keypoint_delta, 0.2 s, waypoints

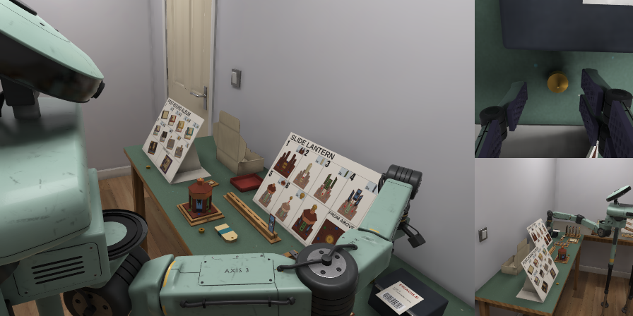R 407 554 639, 0 100 0, -86 0 -52, 51. Base. Camera 1438, 2 39 92, 100 -6 0

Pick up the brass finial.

R498502500501501500501501501 B500500500
